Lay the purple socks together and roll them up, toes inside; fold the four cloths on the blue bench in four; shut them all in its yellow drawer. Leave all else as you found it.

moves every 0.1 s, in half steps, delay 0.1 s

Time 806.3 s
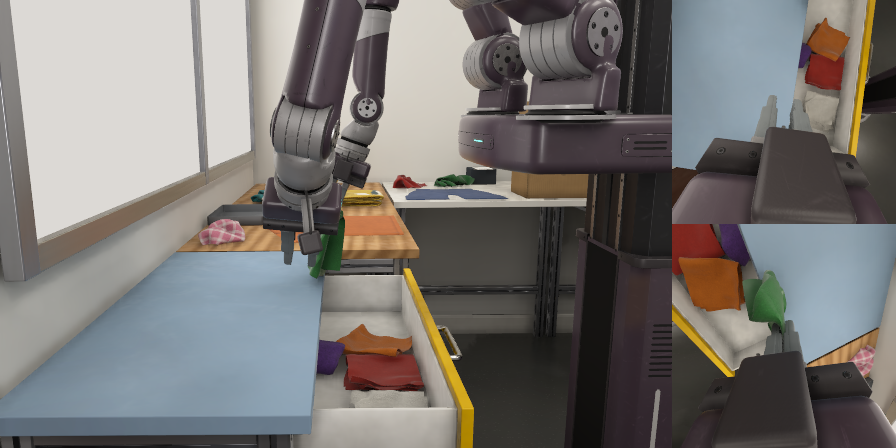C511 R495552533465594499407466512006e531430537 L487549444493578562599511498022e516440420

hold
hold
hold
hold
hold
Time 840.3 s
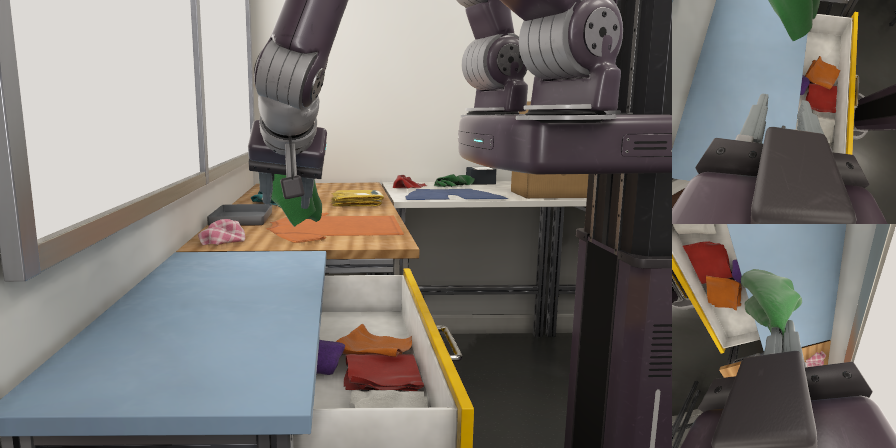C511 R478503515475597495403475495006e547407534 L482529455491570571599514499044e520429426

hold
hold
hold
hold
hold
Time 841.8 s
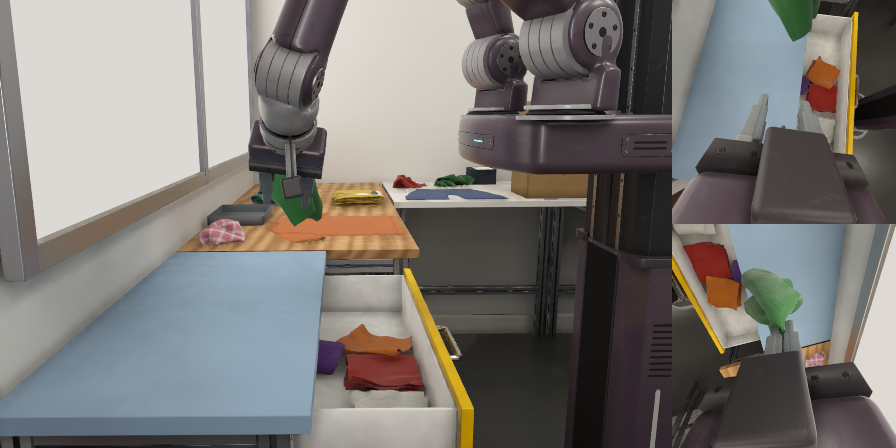C511 R478503515475597495403475495006e546407534 L482529455491570571599514499044e520429426

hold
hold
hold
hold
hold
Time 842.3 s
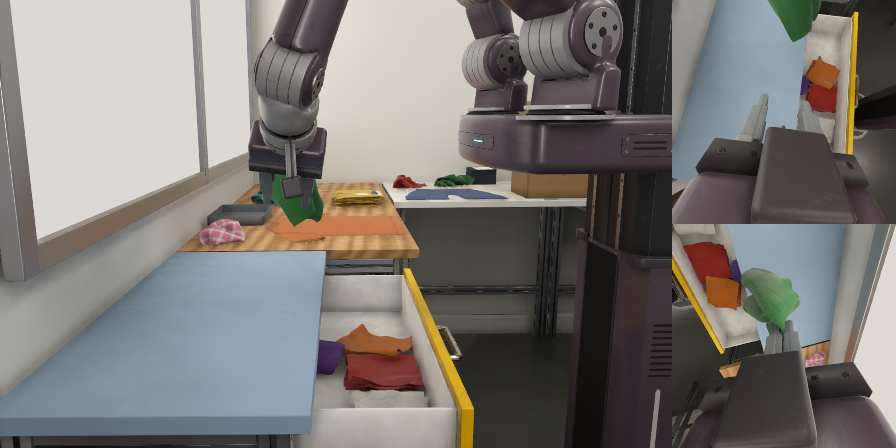C511 R478503515475597495403475495006e546407534 L482529455491570571599514499044e520429426

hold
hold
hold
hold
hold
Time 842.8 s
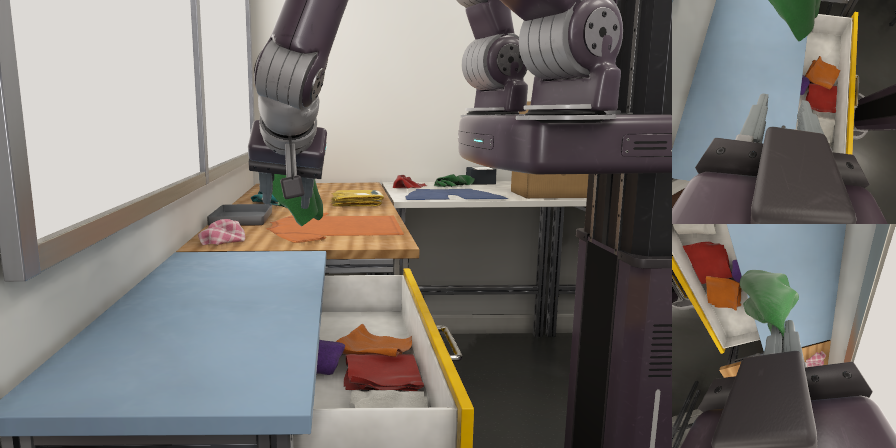C511 R478503515475597495403475496006e546407534 L482529455491570571599514499044e520429426

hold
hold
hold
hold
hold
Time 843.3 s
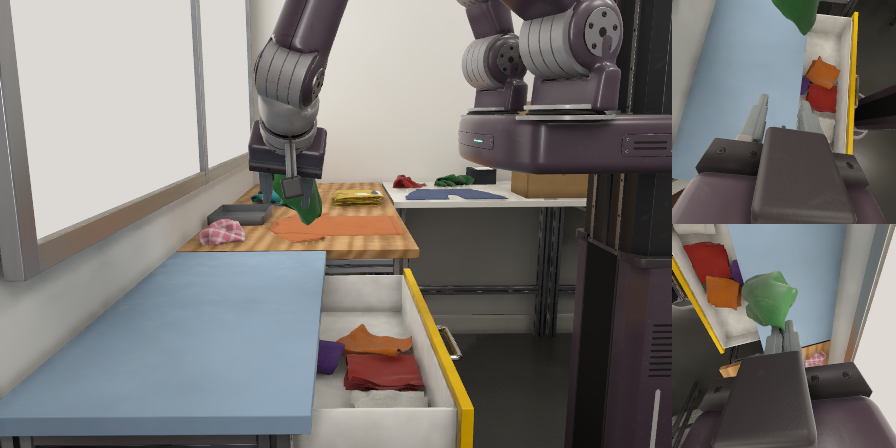C511 R478503515475597495403475495006e546407534 L482529455491570571599514499044e520429426

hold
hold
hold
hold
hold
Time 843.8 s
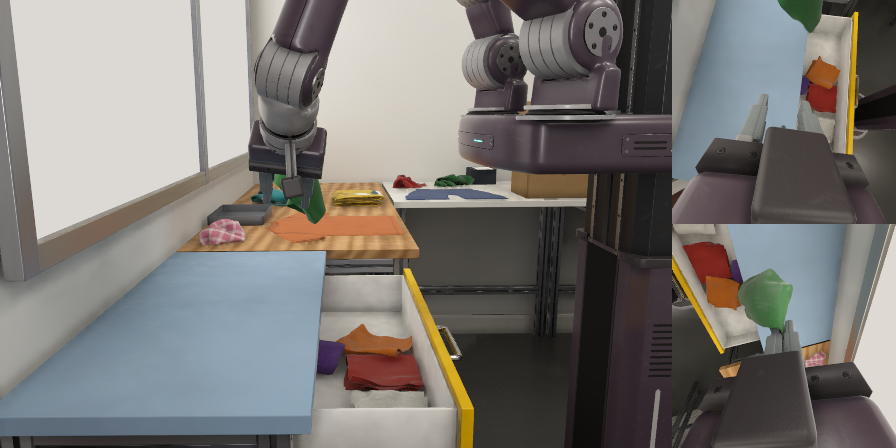C511 R478503515475597495403475495006e546407534 L482529455491570571599514499044e520429426

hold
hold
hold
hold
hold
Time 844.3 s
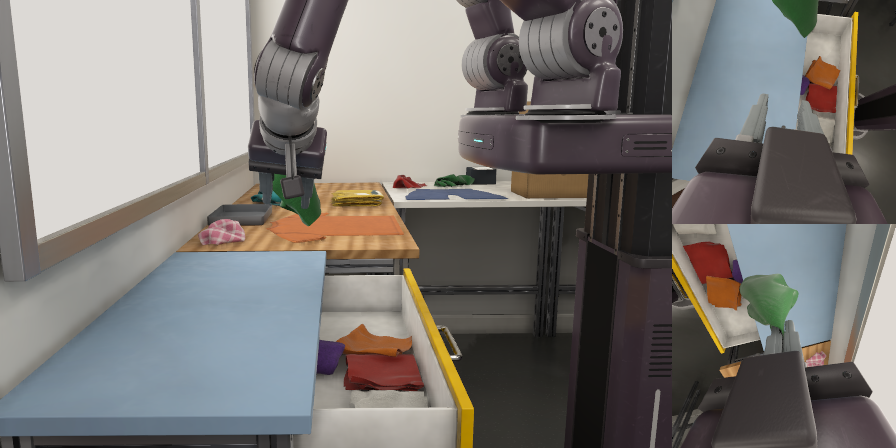C511 R478503515475597495403475495006e546407534 L482529455491570571599514499044e520429426

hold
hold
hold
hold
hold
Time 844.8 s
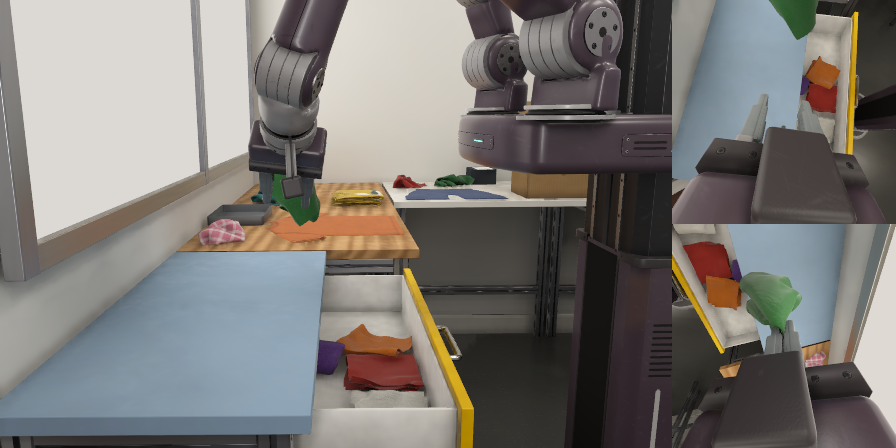C511 R478503515475597495403475495006e546407534 L482529455491570571599514499044e520429426

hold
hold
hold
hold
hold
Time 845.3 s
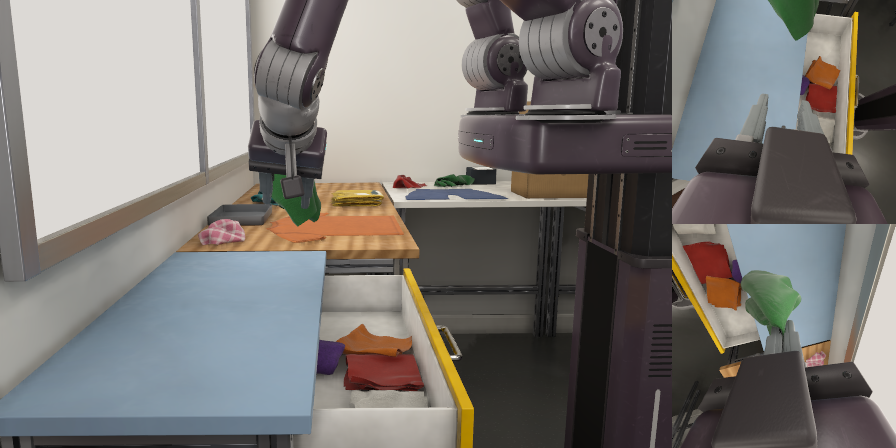C511 R478503515475597495403475495006e546407534 L482529455491570571599514499044e520429426

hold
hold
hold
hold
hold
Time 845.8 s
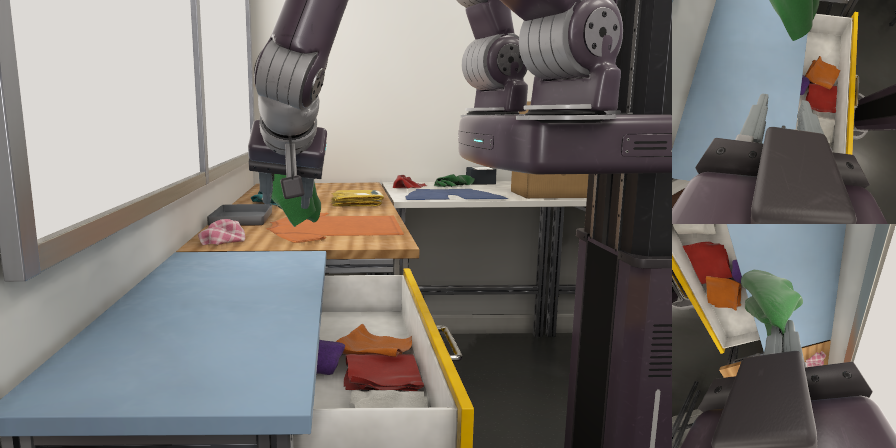C511 R478503515475597495403475495006e546407534 L482529455491570571599514499044e520429426

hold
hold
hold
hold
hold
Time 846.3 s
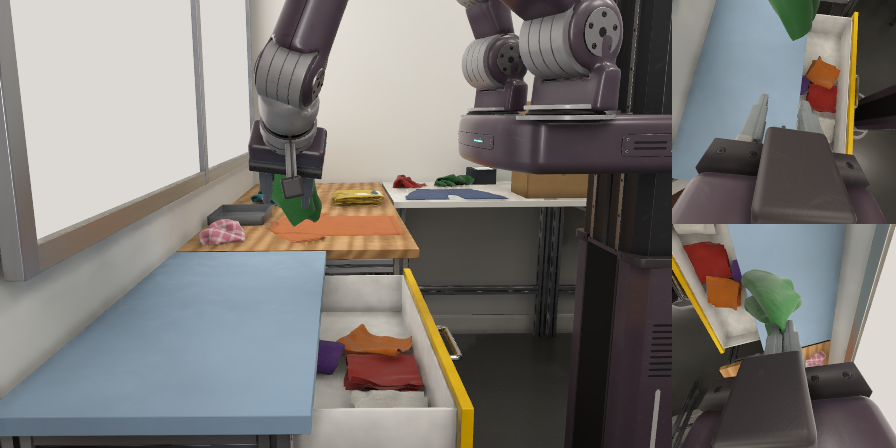C511 R478503515475597495403475495006e546407534 L482529455491570571599514499044e520429426

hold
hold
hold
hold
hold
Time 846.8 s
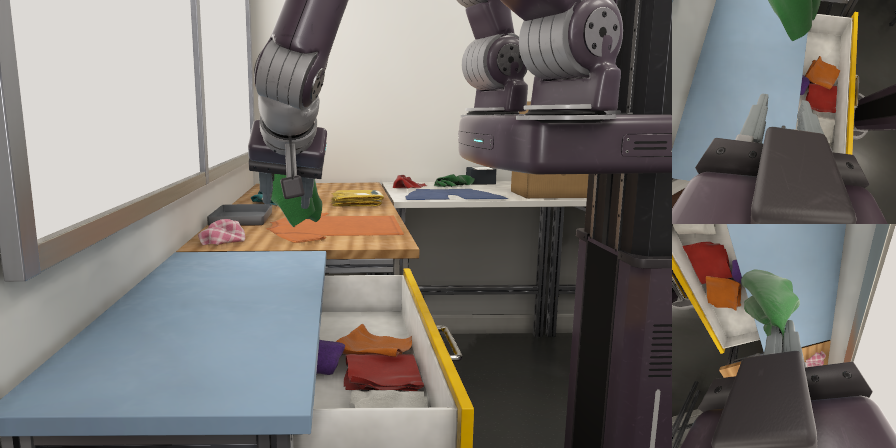C511 R478503515475597495403475495006e546407534 L482529455491570571599514499044e520429426

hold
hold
R502516502
R500534502500498500500
R496550504
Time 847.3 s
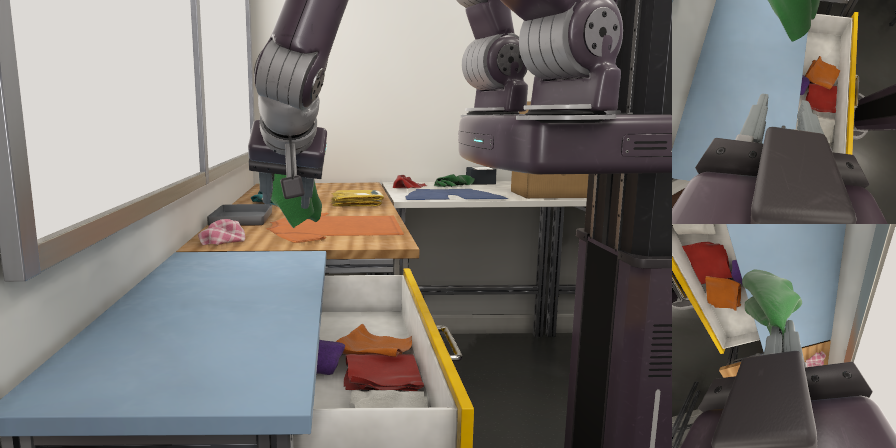C511 R478506515475597495403475495006e544408534 L482529455491570571599514499044e520429426

R494558504
R494564504500500502500
R490564504
R482560506
R474554508
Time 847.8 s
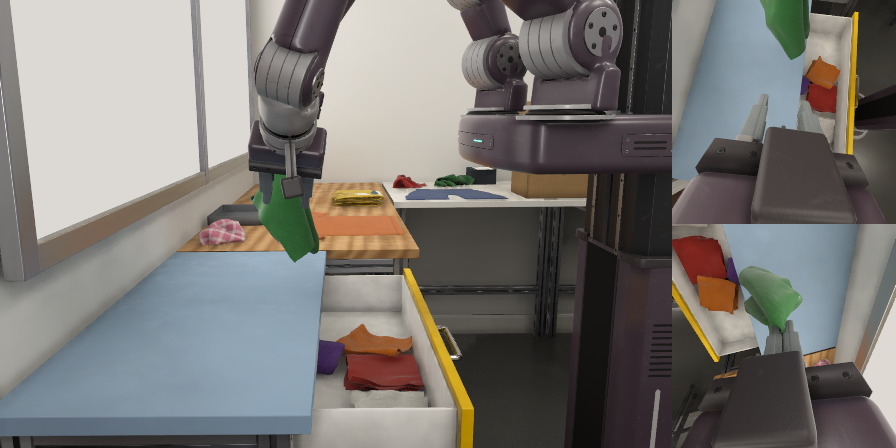C511 R475522515475597495403475494006e534417532 L482529455491570571599514499044e520429426

R468552513
R460550513
R458548513
R460548513
R464550513
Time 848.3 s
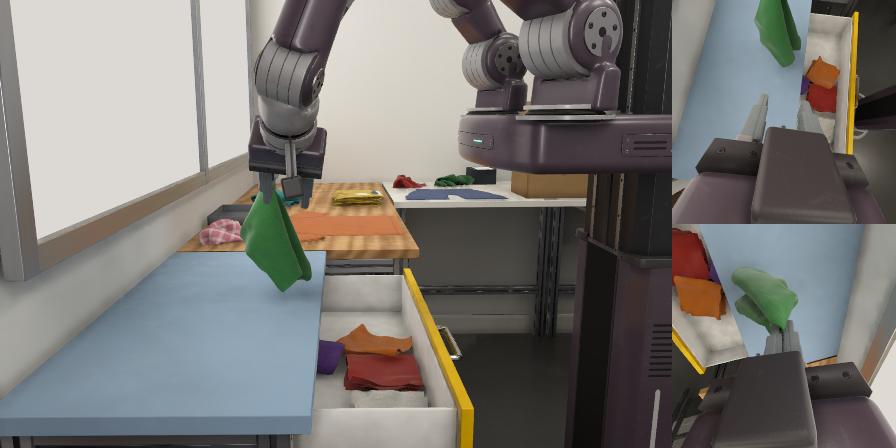C511 R464537518475597495403475494006e522430532 L482529455491570571599514499044e520429426

R466554511
R466554511
R466554511
R468554511
R468554509
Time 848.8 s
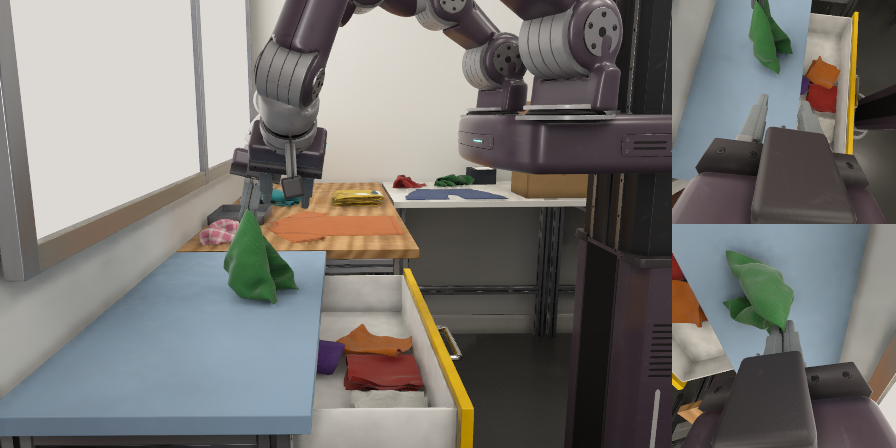C511 R454552521475597495403475494006e513445532 L482529455491570571599514499044e520429426

R470554509
R470556509
R474560506
R478558504
R482544504
